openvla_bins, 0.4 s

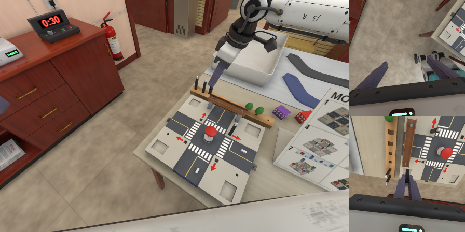R 148 -132 554, -17 49 86, -56 67 -49, 11. L -366 -12 236, 0 60 80, 99 -10 8, 128. Base. Camera 1344, 0 -60 -80

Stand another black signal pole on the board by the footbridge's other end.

106 188 128 127 129 128 0 128 128 128 128 128 128 255 128 128 128
